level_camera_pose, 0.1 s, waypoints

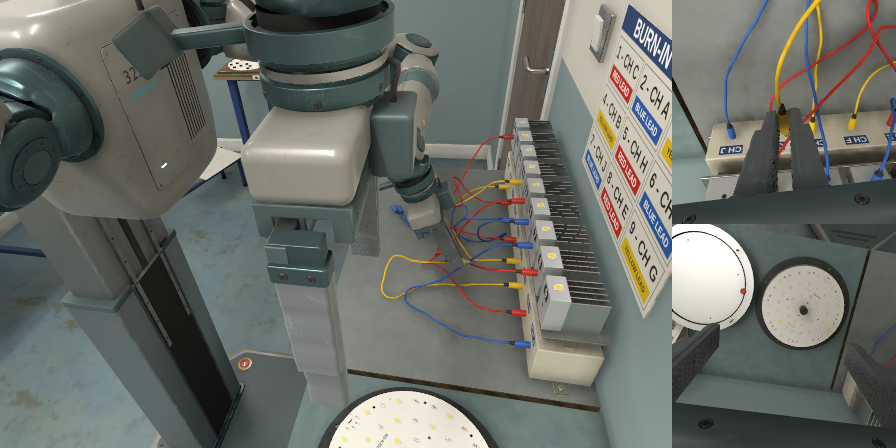R -13 247 214, 0 100 0, 21 0 98, 128. L 168 568 587, 40 91 -5, 14 -1 99, 11. Base. Camera 720, -6 62 78, 100 9 0
R497562303500600500521500598128 L542642397540591495514499599011 B500500500

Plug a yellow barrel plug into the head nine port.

L548640380541591495512500599000
